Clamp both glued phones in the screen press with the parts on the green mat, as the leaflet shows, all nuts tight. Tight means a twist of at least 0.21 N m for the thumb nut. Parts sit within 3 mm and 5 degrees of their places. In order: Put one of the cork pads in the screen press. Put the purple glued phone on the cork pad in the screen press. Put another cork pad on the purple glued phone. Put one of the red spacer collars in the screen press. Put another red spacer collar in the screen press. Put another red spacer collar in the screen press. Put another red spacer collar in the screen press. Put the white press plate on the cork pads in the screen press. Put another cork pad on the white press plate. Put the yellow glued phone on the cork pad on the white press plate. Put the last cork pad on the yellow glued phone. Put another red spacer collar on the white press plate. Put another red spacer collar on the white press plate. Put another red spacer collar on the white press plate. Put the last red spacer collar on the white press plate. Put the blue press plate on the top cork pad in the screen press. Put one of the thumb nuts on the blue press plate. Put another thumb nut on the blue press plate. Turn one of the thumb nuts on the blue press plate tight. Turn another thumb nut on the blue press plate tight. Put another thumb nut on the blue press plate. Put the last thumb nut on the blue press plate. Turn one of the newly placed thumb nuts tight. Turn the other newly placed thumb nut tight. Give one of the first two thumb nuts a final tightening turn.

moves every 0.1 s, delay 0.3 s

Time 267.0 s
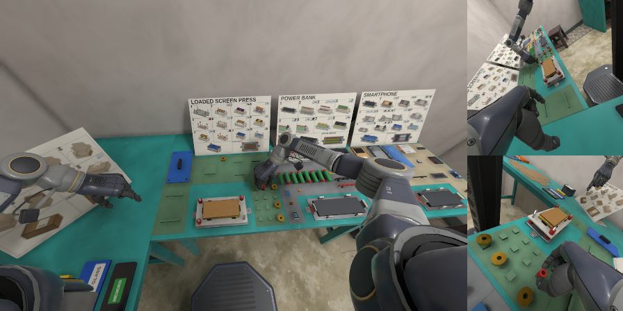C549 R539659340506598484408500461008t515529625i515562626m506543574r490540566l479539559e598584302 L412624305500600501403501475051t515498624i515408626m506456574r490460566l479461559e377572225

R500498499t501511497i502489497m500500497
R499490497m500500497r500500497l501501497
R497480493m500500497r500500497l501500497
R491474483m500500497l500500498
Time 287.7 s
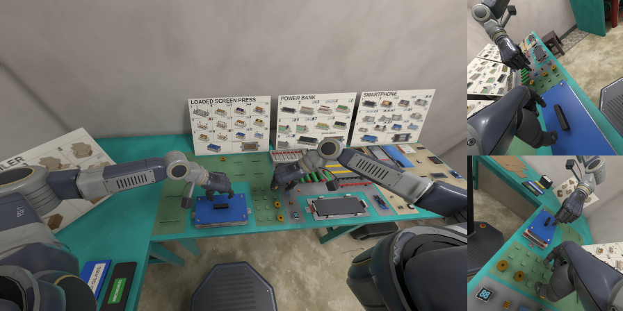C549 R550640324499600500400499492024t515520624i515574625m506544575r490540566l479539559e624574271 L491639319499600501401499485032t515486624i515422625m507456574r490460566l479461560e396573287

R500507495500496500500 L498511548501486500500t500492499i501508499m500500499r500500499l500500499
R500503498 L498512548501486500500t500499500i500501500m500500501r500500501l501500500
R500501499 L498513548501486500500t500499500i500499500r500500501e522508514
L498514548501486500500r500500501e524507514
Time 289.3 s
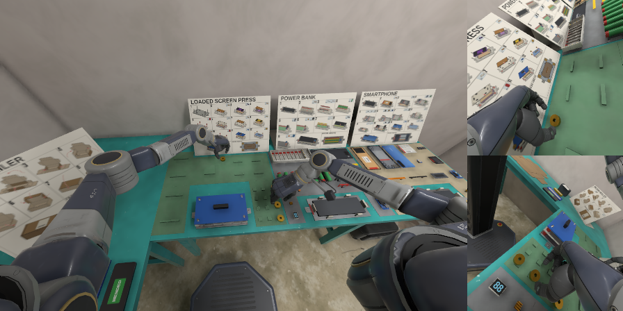C549 R551652319500600500403500475024t515520624i515574625m506544575r490540566l479539559e622580272 L489653385500600500429500429024t515480624i515426625m507456575r490460567l479461560e428581305

hold
R499507498 L499507499
R499515498 L499515499
R499517498 L499518498
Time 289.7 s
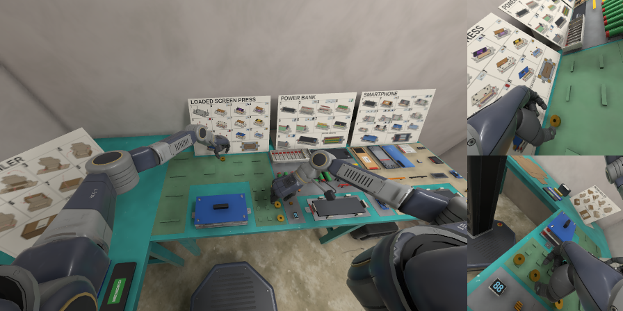C549 R551652319500600500403500474024t515520624i515574625m506544575r490540566l479539559e622580272 L489653385500600500429500430024t515480624i515426625m507456575r490460567l479461560e428581305

R499515499t500504500i500496500 L499515499t500495500i500503500
R499511499t500507500i500492500e497504503 L499510498i500510500
R499506498t500504500i500496500m500500499l500501500 L499505498t500495500
Ri499498500 L499502499t500496500i500505500
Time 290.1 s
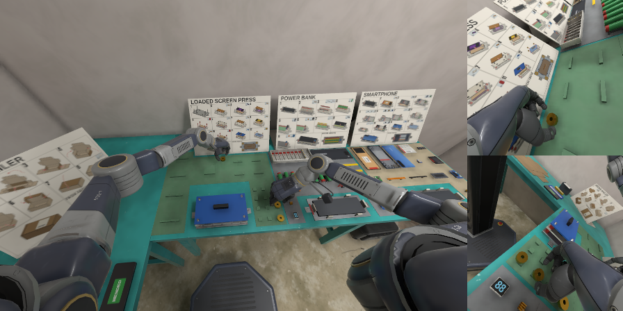C549 R551657319500600500403500475024t515520624i515574625m506544575r490540566l479539559e621583271 L489659385500600500429500430024t515480624i515426625m507456575r490460567l479461560e430585304

Rt500503500i499495500 Lt500496500i500499500
Ri500495500 Lt499500500i500501500
Rt500504500m500500501 Lt500496499i500506499m500500499r500500499l500500499
Rt500499500 Lt500492498i501510498m500500497r500500497l500500498
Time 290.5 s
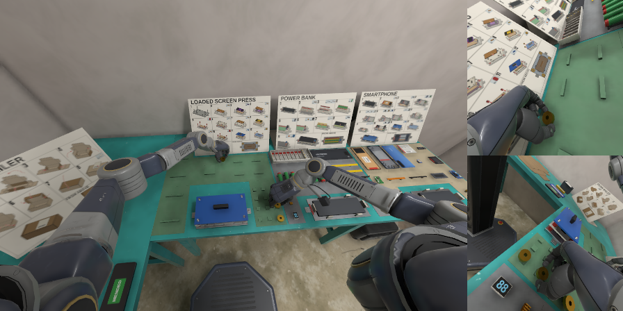C549 R551661318500600500403500474017t515525624i515569625m506544574r490540566l479539559e620585272 L489662385500600500429500430015t515475624i515434625m507456575r490460567l479461560e431587304

Rt500504499i500494498m501500500 Lt501490498i502512497l500500497
Rt501508498i501490497m500500497r500500497l500500498 Lt501490497i502510497m500500497r500500497
Rt501512497i501489497l501500497 Lt501488497i502511497m500500497r500500497l501500497
Rm500500497r500500497 Li501511497m500500497r500500497
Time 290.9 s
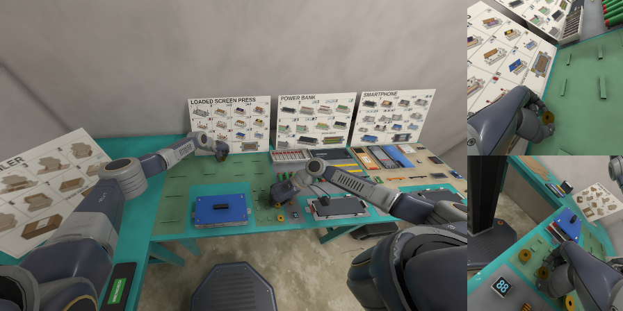C549 R551661318500600500403500474013t515526624i515566626m506543574r490540566l479539559e620585272 L489662385500600500429500430013t515474624i515436625m507456574r490460565l479461559e431587304

Rm500500497r500500497l501501498 L499498498m500500497r500500497l501499498
Rm500500497r500500497l500500498 Lm500500497r500500497l500500498
Rm500500497r500500497l500500498
Rm500500497r500500497l500500498 Lm500500497r500499497l500500498
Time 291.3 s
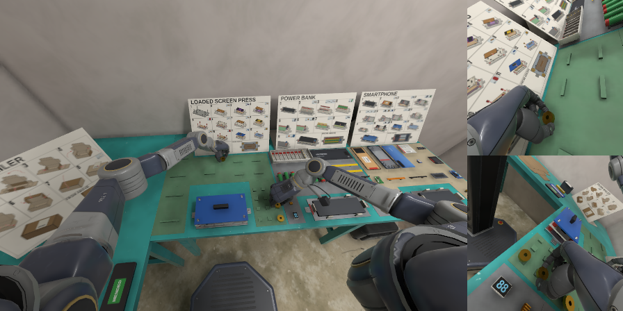C549 R551661318500600500403500474011t515527624i515564625m506544571r490540563l479539557e620585272 L489662385500600500429500430012t515473624i516437625m507456570r490460562l479461555e431587304

hold
R498495499500499500500m500500497r500501498l500501498 L499494497m500500497l500499499
R495486497500497500500 L498484494
R487478494500493500500m500500497r500501498l500501498 L495478484m500499498r499499499l500499499
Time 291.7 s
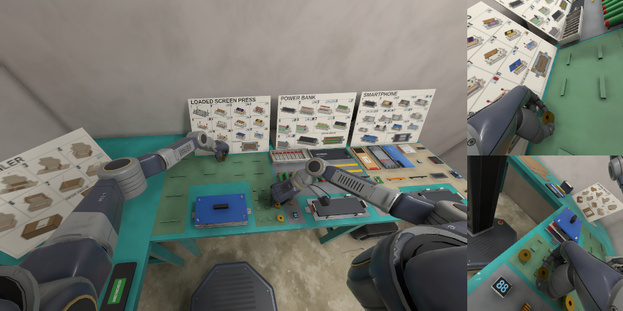C549 R551661318500600500403500474011t515527624i515564625m506544567r490540560l479540554e620585272 L488662385500600500429500430012t515473624i515437625m507456566r490460559l479461553e431587304

R478476489500489500500e496488518 L490479470500501500500e463483492
R470475486500485500500e492488525 L486481460500502500500e458480488
R466472484500482500500m500501499r499502499l500501499e488489530 L485482454500502500500r500498499l500499499
R467474484500483500500e486491529 L485482451499502500500
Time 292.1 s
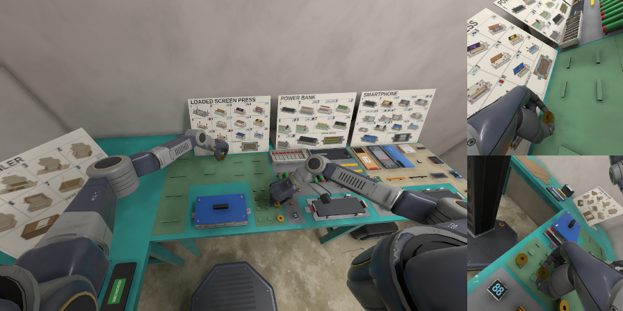C549 R548655317500600500405500469011t515527624i515564625m507544564r490541557l478541552e620583273 L488657382500600500429500430012t515473624i515437625m507456563r490459557l479460552e425584303

R472479487500485500500e485494526 L484482450499502500500
R479485490500489500500e487495521 L485482450499502500500
R485490492500492500500e490496515 L486482451499502500500
R485493492500492500500e488499515 L485483451499502500500
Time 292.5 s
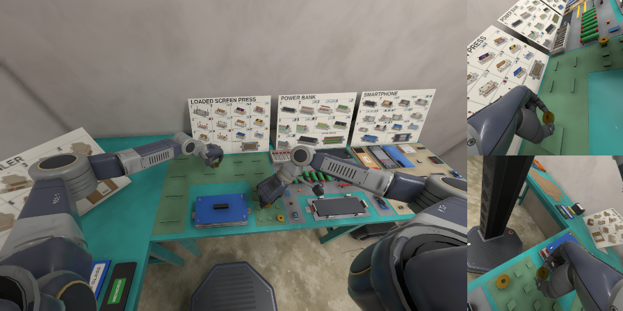C549 R535644311500600500415500447012t515527624i515564625m507545563r490542556l478542551e616577285 L482648363500600501427501432012t515473624i515437625m507455563r490457556l478459551e406574296

R479495490500489500500e483500520 L485485450500502500500
R474497488500486501500e476501525 L486490452500502500500
R472499487500485501500 L486497456499502500500
R476505489500487500500 L489505465499502500500
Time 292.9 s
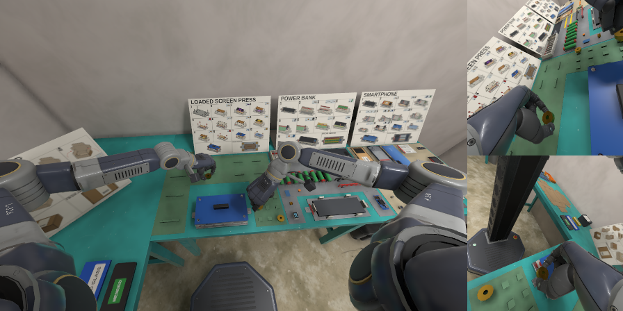C549 R527639308500600500424500435012t515527624i515564625m507545562r490543556l478542551e611576293 L475641341500600501425501433012t515473624i515437625m507455563r490457556l478459551e392566284

R486513493500492500500 L495512479
R494515496500497500500 L499513490t500489498
R499510498 L500509497
R501505498 L500505499
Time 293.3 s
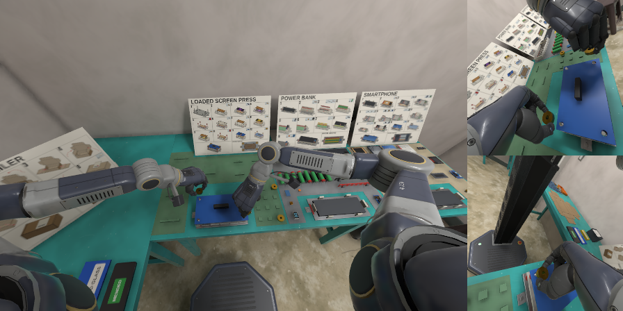C549 R516639303500600500440500420012t515527624i515564625m507545562r490543556l478542551e600577303 L469639323500600501424501435012t515473624i515437625m507455563r490457556l478459551e383564270

hold
hold
Lt500490497
Li502510497
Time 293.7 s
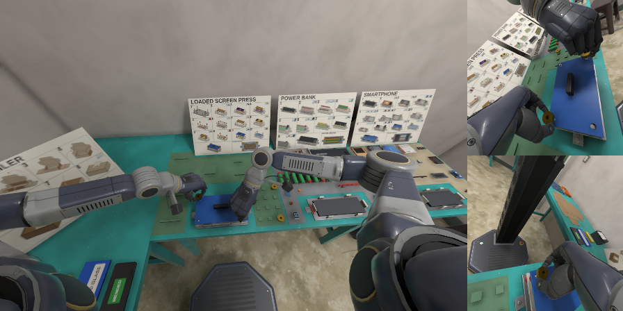C549 R514644302500600500442500418012t515527624i515564625m507545562r490543556l478542551e598580304 L468644320500600500423500436012t515473624i515436625m507455563r490457556l478459551e383568268

Lt500491497
Lt500490498i502511497
Lt500489498
hold
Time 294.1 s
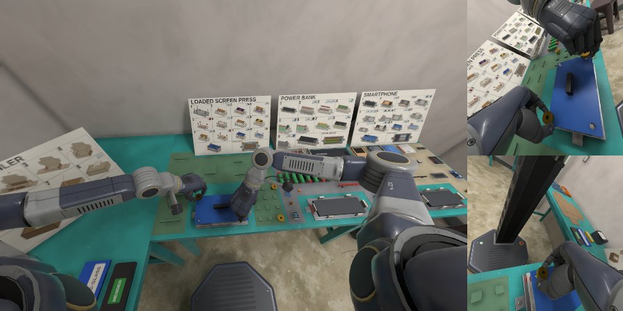C549 R514644302500600500442500418012t515527624i515564625m507545562r490543556l478542551e598580304 L468644320500600500423500436012t515473624i515436625m507455563r490457556l478459551e383568269

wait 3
L501500499
L502500499t501490497i501510497
hold
hold
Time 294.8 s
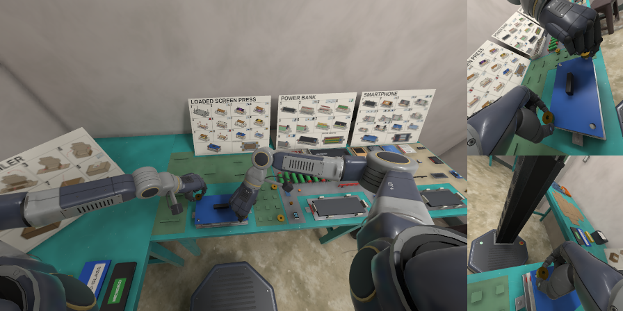C549 R514644302500600500442500418012t515527624i515564625m507545562r490543556l478542551e598580304 L468644320500600500423500436012t515473624i516437625m507455563r490457556l478459551e383568269

Li502511497
Lt501489498
R500500500 L501500499
R501502500500499501500 L501502500
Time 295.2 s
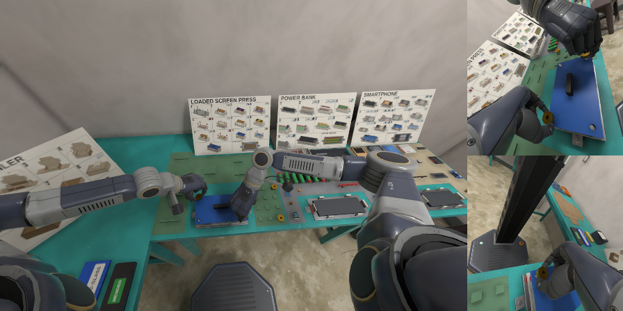C549 R514644302500600500442500418012t515527624i515564625m507545562r490543556l478542551e598580304 L469644320500600500423500436012t515473624i515437625m507455563r490457556l478459551e383568269

R502504500500499502500t500508498i501492498 L501505500t501492498i501509498
R502504500t500503499i500497499 L501505500t500497499i500503499
R501503500t500499500i500501500e499499501 L500503500t500501500i500499500
R500502499t500498500i500502500 Lt500502500i500498500
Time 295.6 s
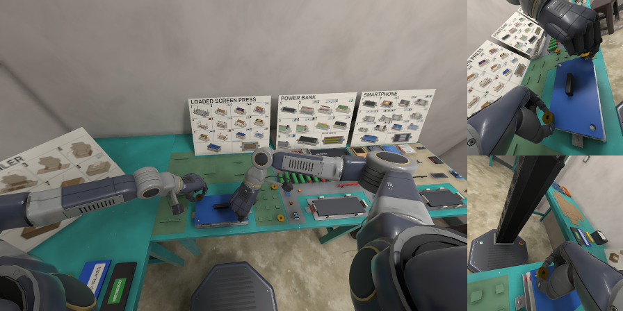C549 R514645302499600500443499418012t515527624i515564625m507545562r490543556l478542551e598580304 L469645321500600500423500436012t515473624i516437625m507455563r490457556l478459551e383569269

Rt500497500i500503500 L500501499t500503500i500497500
Rt500496500i500504500 Lt500504500i500496500
Ri500505500m500500501r500500501l500500501 Lt500504500i500494500m500501505r500502504l500501503
Ri500504500m500499505r500500503l500498504 Lt500502500m500502507r500501503
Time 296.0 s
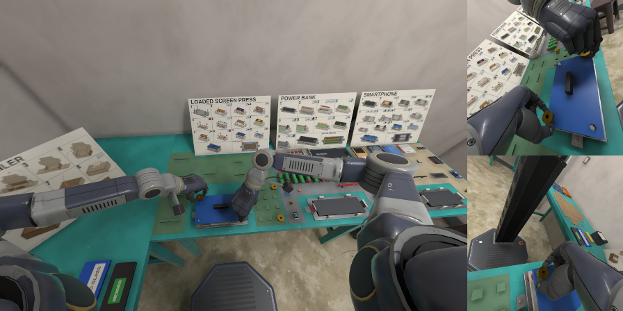C549 R514646303498600500443499418014t515526624i515566625m507545562r490543556l478542551e598581304 L469646321500600500423500436015t515475624i516435626m507455563r490457556l478459551e383570269

Rm500499506r500499504l501497504 Lm499501509r500502507l501502506
Rm500500506r500498507l501499503 Lr500500504l501501503
Rm500500506r500500504l501498503 Lm500499504r500500504
Rm500500505r500501503l501498503 Li499500500r500500502l500500502
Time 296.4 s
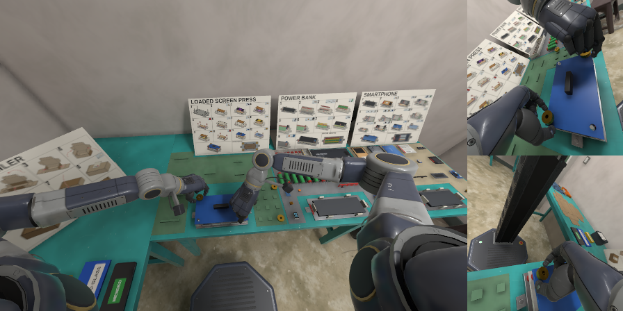C549 R514646303498600500443499418020t515522624i515571625m507544564r490542557l478542552e598581303 L469646321500600500423500436021t515479624i516429626m507456567r490458559l478459553e383570269

Rm500499503r500500502l501499503 Lr500500502
Rm500500502r500500502 Lr500500502
Ll500500502
R500500501r500499501l500500501 L500499497r500501501
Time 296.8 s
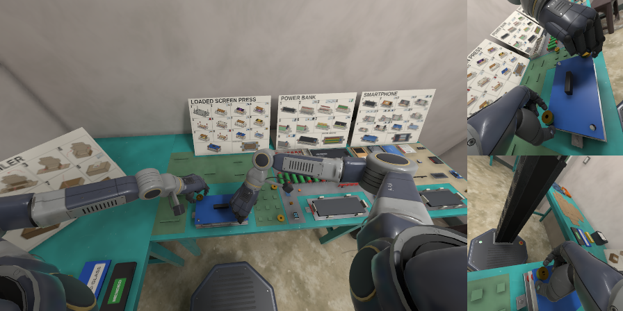C549 R514646303498600500443499418021t515522624i515572625m507544572r490542563l479538557e598581303 L469646321500600500423500436022t515479624i515428626m507456573r490459563l479461556e383570269

R500499510500500499500r500499501 L497499489r500501501
R501498518 L494499481
R503498519501500499500t500499501l500501501 L492499480m499500501l501500500
R505500516501500499500 L492500484
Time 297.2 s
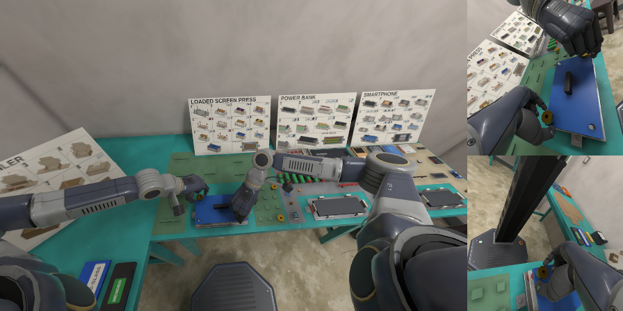C549 R514646303498600500443499418021t515522624i515572625m507544574r490541565l479538559e598581303 L469646320500600500423500436022t515479624i515428626m507456574r490459566l478461559e383570269

R509500512i501493499 L490500489i501507499
R512500508i502491500e505495498 L487500494i501508499
R514500502i502491500 L487500501i500508499
R514501495i502492500 L488500508i499506499
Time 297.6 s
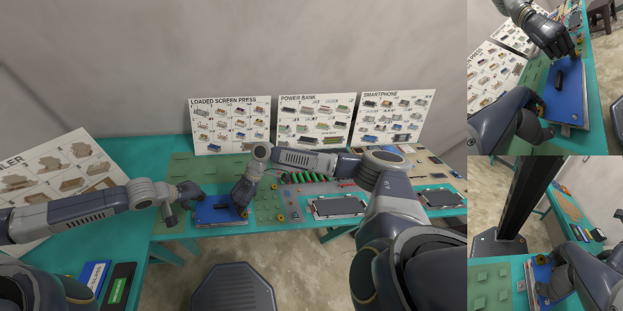C549 R515646311499600500443500418025t515521625i513578626m507544574r490541566l479539560e596580305 L466646313501600500423501436025t515479624i515422626m506456574r490460566l479461559e380570262

R512501488 L492500513
R508501484i501500500 L497500516i498498500
R502501483i501504500 L502500516i498493501e506495517
R497500484i500507501 L507500515i497488502e506499517
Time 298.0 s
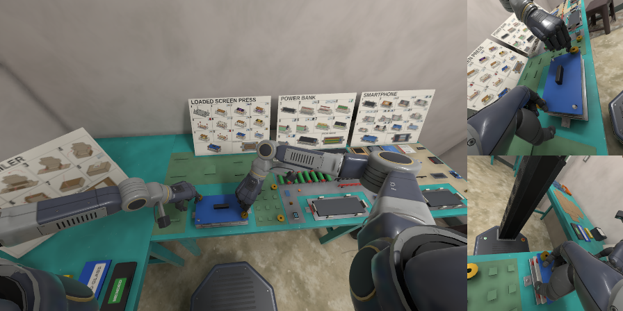C549 R520646312500600500442500418019t515521625i515567625m507544574r490541566l479539560e599579304 L461646314500600500423500436018t515479624i517435624m506456574r490460566l479461559e379566259

R493500487i499511501 L512501511i497483503
R489500490i498514502 L516500505i497480504
R486500495i498517502 L518500497i497478503
R485499502i497517502e489499509 L515500490i499487501
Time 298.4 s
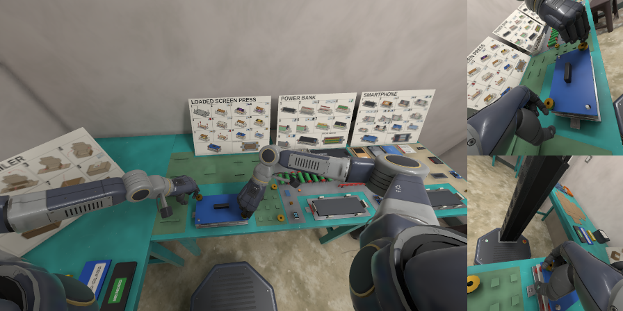C549 R521646306501600500443500418016t515521625i517561623m507544574r490541566l479539560e602580301 L461646320500600500423500436014t515479624i516442622m506456574r490460566l479461559e381563265

R487499509i497510501 L506500488i501500500
R492500513i498503500 L501500486i501507500
R498500514i499499500 L497500485i501508499
R504500513i500495500 L494500486i501506499
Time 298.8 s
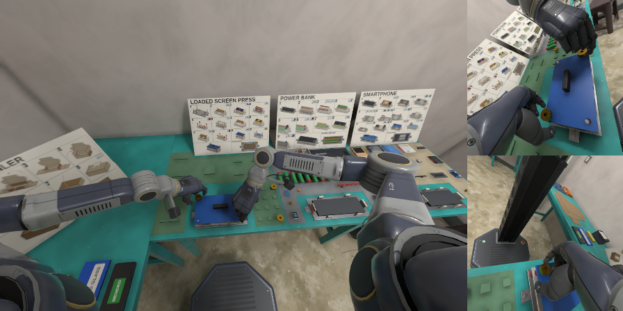C549 R515646305500600500443500418025t515521625i515578625m507544574r490541566l479539560e598580304 L467646318500600500423500436026t515479624i514419626m506456574r490460566l479461559e382568267

R509500510i501492500 L490500489i501508499
R511500506i502490500 L487500494i500509499
R513500500i502489500 L487500501i500509499
R514500494i502490499e510496494 L488500508i499507499
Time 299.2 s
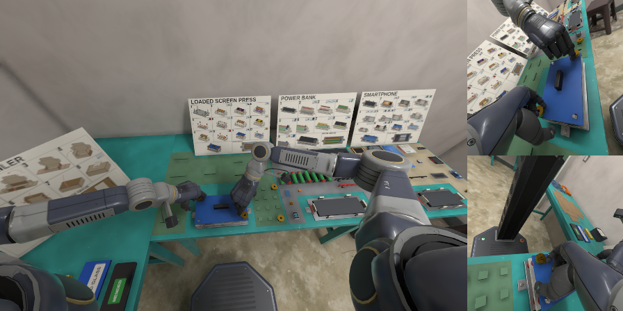C549 R515646311500600500443500418026t515521625i513581626m507544574r490541566l479539560e596580305 L466646312501600500423501436025t515479624i515422626m506456574r490460566l479461559e380569262

R513501488i502494499e510496494 L493500513i498503500
R508501484i501500500 L498500516i498498501e503491513
R503501483i501503501 L502500516i498494502e506494517
R497501484i500506501 L506500515i498488502e506502515
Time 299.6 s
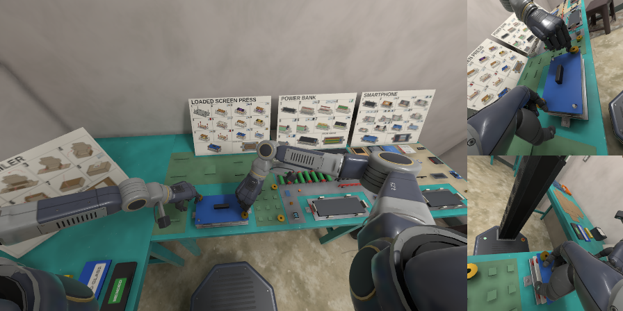C549 R520646312500600500442500418019t515521625i515567625m507544574r490541566l479539560e599580303 L461647313501600500423500436018t515479624i516435624m506456574r490460566l479461559e379565260

R493501486i500509502 L511500512i497483503e506507514
R489500489i499513502 L516500506i497478504
R486500496i498517503 L518500498i497475504
R485500502i498518502 L518500490i498479502
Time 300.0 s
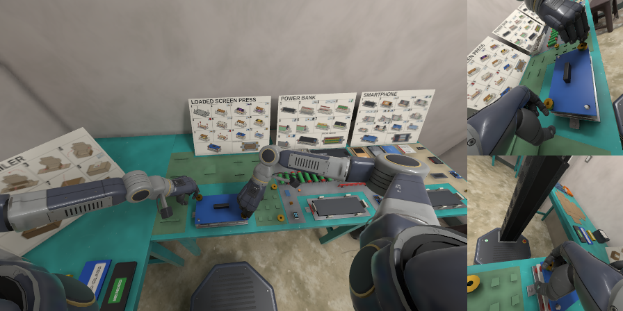C549 R521646306500600500443500418016t515521625i517560623m507544574r490541566l479539560e602579302 L461646320500600500424500436014t515479624i516444622m506456574r490460566l479461559e381562265

R487499509i497512501 L508500488i500496500
R492499513i497504500 L501500486i501506499
R498500514i497500500 L496500485i501509499
R503500513i498496500e497496503 L494499486i501507499
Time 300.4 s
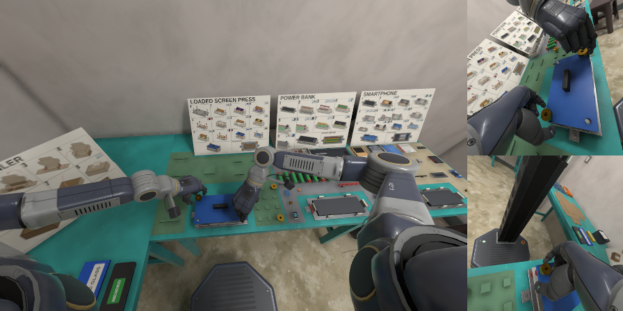C549 R515646305500600500443500418025t515521625i516579626m507544574r490541566l479539560e598580304 L467646319500600500423500436026t515479624i514418626m506456574r490460566l479461559e382566268

R508500509i500493500 L491500489i501509499
R511500506i502491499 L487500494i500510499
R513500500i502489499 L486500501i500510499
R513500495 L488500508
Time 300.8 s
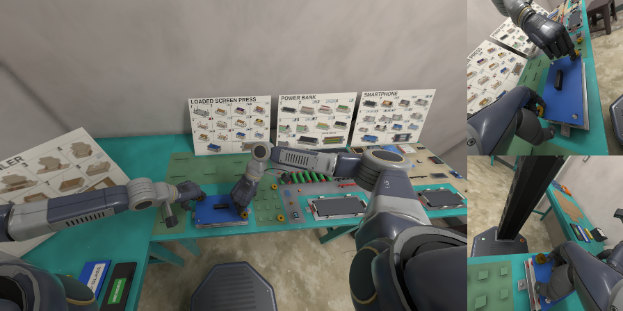C549 R515646311500600500443500418027t515521625i513582626m507544574r490541566l479539560e596580305 L466646312501600500423501436025t515479624i515421626m506456574r490460566l479461559e380568263

R514500487i502491499 L493500513i499503500
R510500483 L498500515i498498501e505489515
R504501482i501502501 L503500516i498494501e506496516
R497501483i500506502 L507500515i497489502e507502516
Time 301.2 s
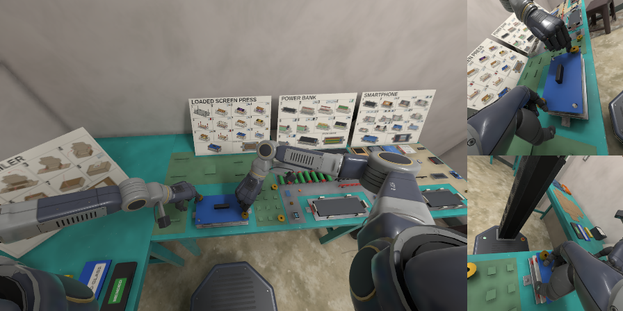C549 R520646312500600500442500419020t515521625i515569625m507544574r490541566l479539560e599580303 L461647313501600500423501436018t515479624i517435624m506456574r490460566l479461559e380563261

R492501486i500509502 L512500511i497484503
R489501490i499513502 L516500506i497479504
R486500495i498517503 L518500498i497476504
R485500502i497518503 L518500490i498479502
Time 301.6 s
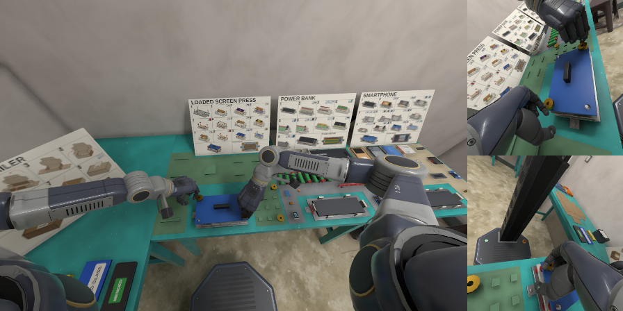C549 R521647306500600500443500418016t515521625i517560623m507544574r490541566l479539560e602580301 L461647320500600500424500436014t515479624i516443622m506456574r490460566l479461559e381561267

R486500509i496515501 L508500487i500494500
R490500513 L500500486i501505499
R497499514i498500500 L496500486i501509499
R504500513i499497500e497497504 L494500486i501508499
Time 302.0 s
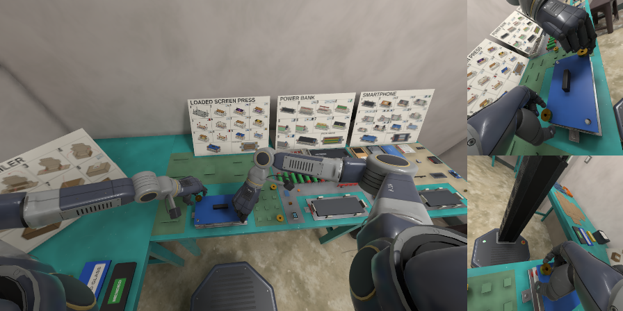C549 R516647305500600500443500418025t515521625i516579626m507544574r490541566l479539560e598581303 L467647318500600500423500436026t515479624i514418626m506456574r490460566l479461559e382566269

R508500510i501493500 L491500489i501509500
R511499506i502490499 L488500494i500511499
R513499501i503487499 L486500501i500510499
R514500494i503488499 L487500507i499507499e501482505
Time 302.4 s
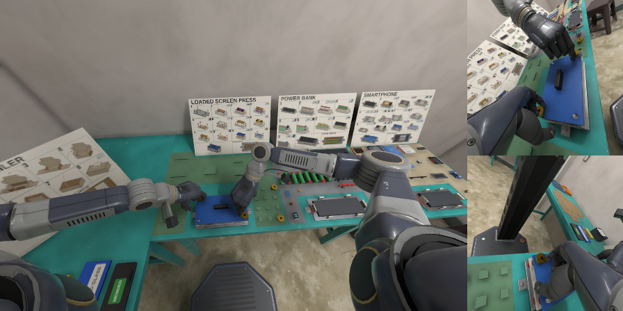C549 R515647311500600500443500418027t515521625i513583626m507544574r490541566l479539560e596580305 L466647312501600500423501436025t515479624i515421626m506456574r490460566l479461559e381567263

R512501487i502493500 L492500513
R508501484 L498500516
R503501483i500503501 L503500516i498494501
R498501483i500506501e502499499 L507500515i497489502
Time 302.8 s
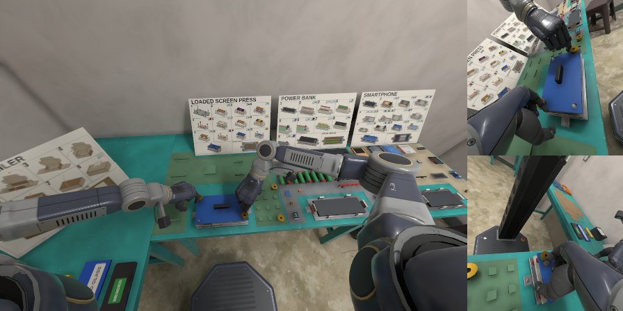C549 R520646312500600500442500418019t515521625i515567624m507544574r490541566l479539560e599580303 L461647313501600500423500436018t515479624i516434624m506456574r490460566l479461559e380561262

R493500486i499510501 L511500512i497483503
R489500489i499513502 L516500507i497478504
R483500491i498517503 L522500501i497475504
R480500494i497518503 L525500497i498479502
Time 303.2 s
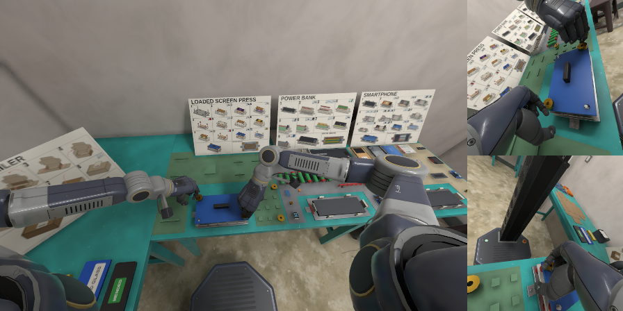C549 R521647306500600500443500418016t515521625i517560623m507544574r490541566l479539560e602580301 L461647320500600500423500436013t515479624i517444622m506456574r490460566l479461559e382559267

R485499497i497513501 L512500499i500497500
R494499497i499501500 Li501506500
Ri500495500 Li501509500
R501500498 L501499499
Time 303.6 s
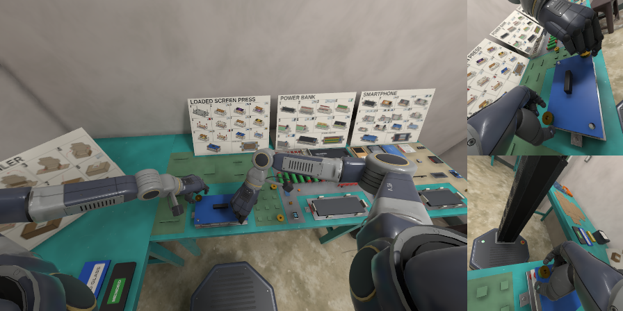C549 R514647303500600500443500418024t515521625i515577626m507544574r490541566l479539560e597581303 L469647321500600500423500436026t515479624i514418626m506456574r490460566l479461559e383565271

Ri500496500
hold
hold
hold
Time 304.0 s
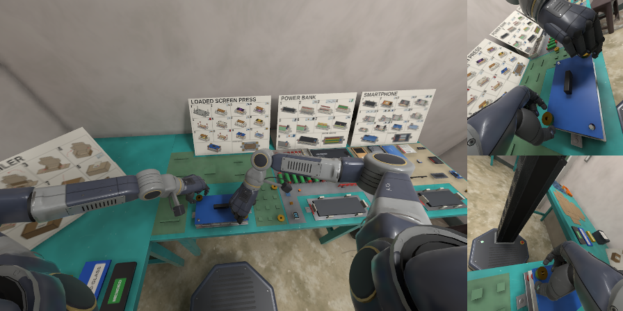C549 R514647303500600500443500418023t515521625i515574626m507544574r490541566l479539560e597581304 L469647321500600500423500436023t515479624i515426626m506456574r490460566l479461559e384566272

R501499509 L497499489
R502499519e494497505 L494499480
R503499520e495496505 L492499480
R505500516i501496499e497498503 L492500484
R509500512i501492499e501498500 L489500489i500506499
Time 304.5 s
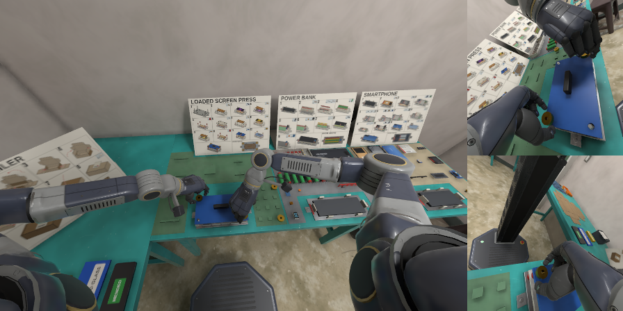C549 R514647304500600500443500418022t515521625i515573626m507544574r490541566l479539560e597581304 L468647319500600500423500436022t515479624i515426626m506456574r490460566l479461559e383566270

R512500508i502491499 L487500495i500508499
R514500501i502490499 L487501501i500508498
R514501495 L488500508i499507499
R511501489i502497499 L492500513
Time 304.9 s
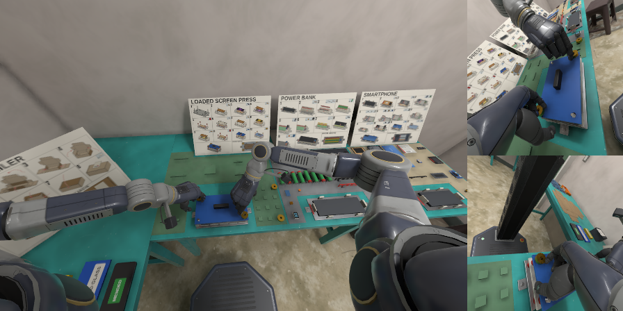C549 R516646312499600500443500418025t515521625i513578626m507544574r490541566l479539560e596580305 L465647312501600500423501436024t515479624i515423626m506456574r490460566l479461559e380565263

R507501485i501501500 L497500516i498498500e506488515
R502501484i500504501 L502500516i498494501
R498500484i499507502 L507500515i497489502
R493500486i499510502e499499501 L511500511i497484503
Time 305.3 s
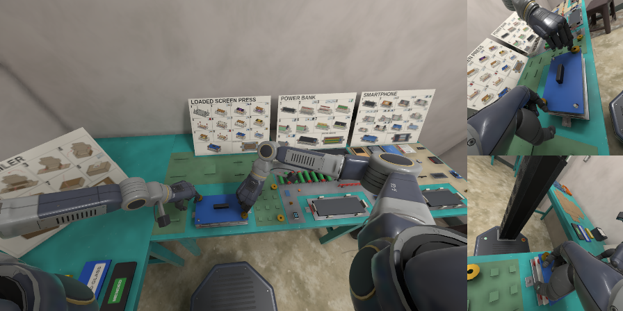C549 R520647311500600500443500418019t515521625i516566624m507544574r490541566l479539560e600580303 L461647314501600500423500436018t515479624i516436624m506456574r490460566l479461559e380560264

R489500490i498513502 L515500505i497480504
R486500497i498514502 L518500498i497477504
R486499504i497513502 L518501490i498480502
R490499510 L509500487i500495500
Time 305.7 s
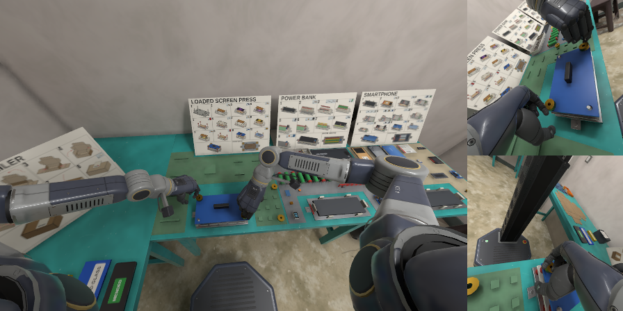C549 R521647305500600500443500418017t515521625i517562624m507544574r490541566l479539560e602580301 L462647320500600500424500436014t515479624i516442622m506456574r490460566l479461559e383558269

R494500512i498501500 L502499486i501505500
R498500513i499498499 L497499485i501509499
R503500513i500495499 L494500486
R508500511i501494499e501496501 L491501490i501508499
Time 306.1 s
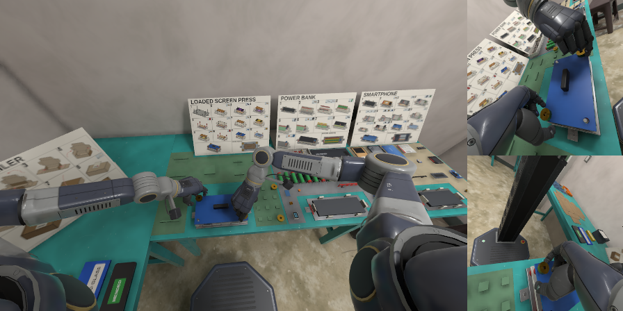C549 R515647306500600500443500418025t515521625i515579626m507544574r490541566l479539560e597581304 L467647317500600500423500436026t515479624i514418626m506456574r490460566l479461559e383564269

R511500507i502491500 L487500494i501509499
R514500501i502489500 L486500501i500510499
R514500494i502490499 L488500508
R513500487i502493499 L491500514i498505500
